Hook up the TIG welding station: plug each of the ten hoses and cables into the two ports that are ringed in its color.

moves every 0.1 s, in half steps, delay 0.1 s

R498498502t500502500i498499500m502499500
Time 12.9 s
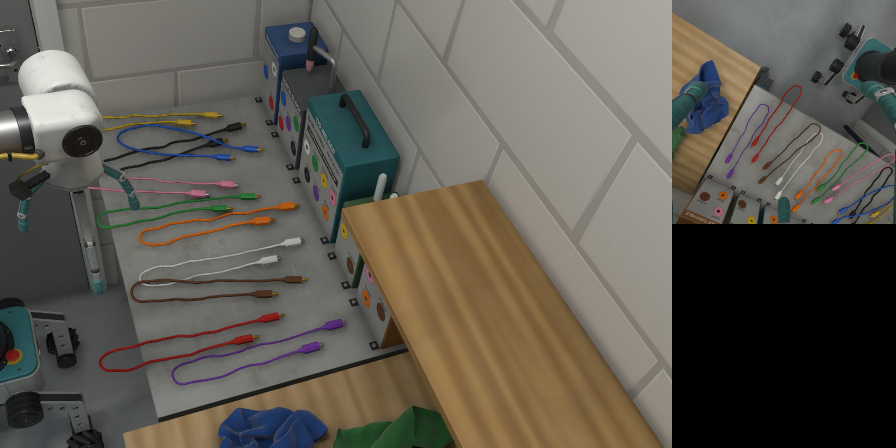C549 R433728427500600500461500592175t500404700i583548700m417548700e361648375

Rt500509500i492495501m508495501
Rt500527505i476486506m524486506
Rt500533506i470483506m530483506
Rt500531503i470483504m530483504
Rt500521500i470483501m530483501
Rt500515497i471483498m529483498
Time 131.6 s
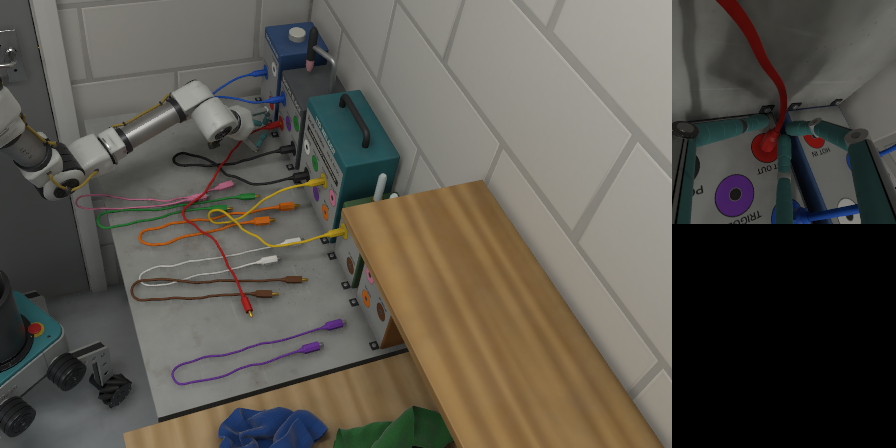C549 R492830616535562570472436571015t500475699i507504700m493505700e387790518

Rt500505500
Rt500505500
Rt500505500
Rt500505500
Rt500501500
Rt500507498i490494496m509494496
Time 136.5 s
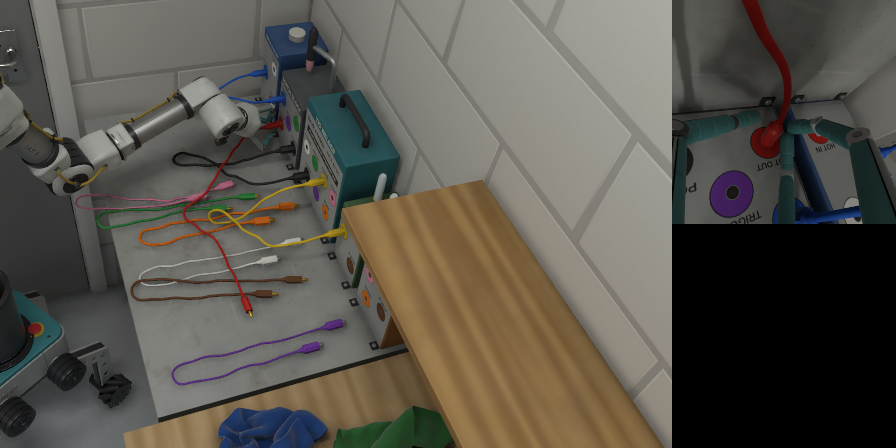C549 R495830619535562570472436571022t500464700i508505700m495505699e392788520

hold
R496496501
R487494500
R480492498
R473494494
R473496492
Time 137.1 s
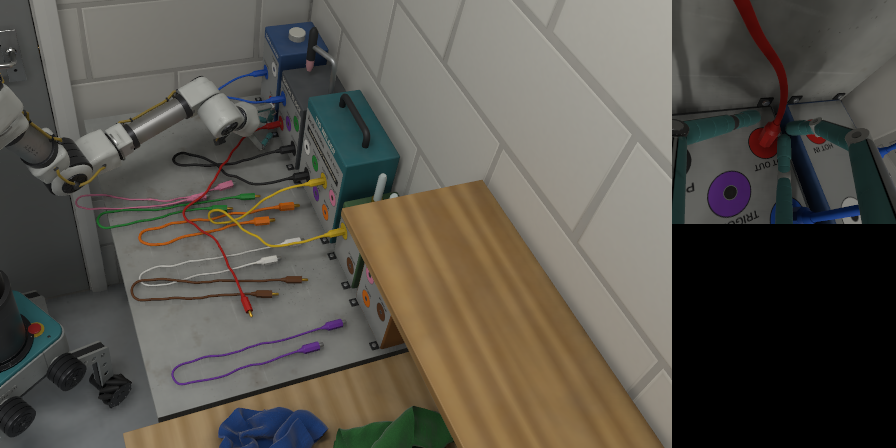C549 R494829619535562570472436571022t500464699i508504700m493504699e390788520

R479498494
R487498496
hold
hold
hold
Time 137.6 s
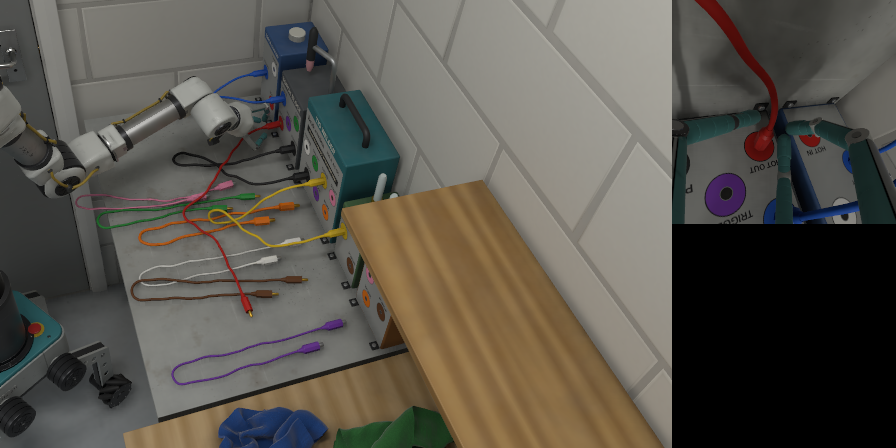C549 R491829618535562570472436571022t500464699i508504700m493504699e387789519

R499498496t500503500
R501500490t500505500
R502502486t500505500
R503502484t500505500
Rt500505500
Rt500505500
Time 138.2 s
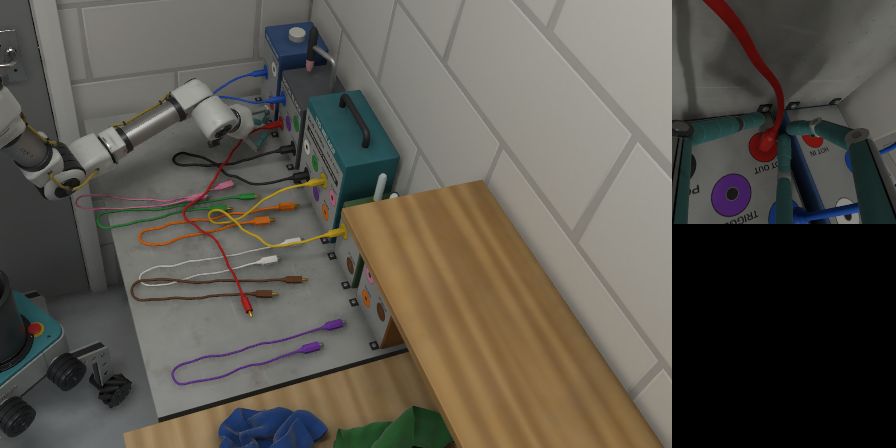C549 R492830617535562570472436571018t500470700i508504700m493504699e388790518

Rt500505500
Rt500505500
Rt500505500
Rt500505500
Rt500505500
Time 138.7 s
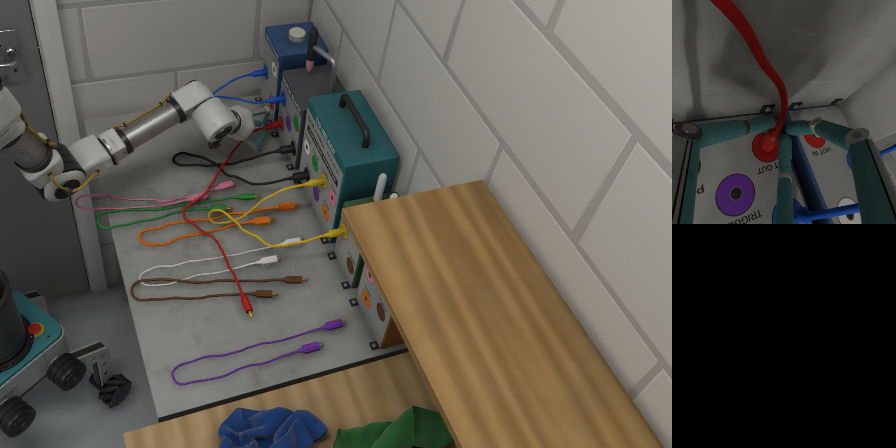C549 R492830616535562570472436571013t500479699i508504700m493505699e388790518

Rt500505500
Rt500505500
Rt500504499i495497498m504496499
Rt500510496i487492494m512492495
Rt500514495i482490492m516489493
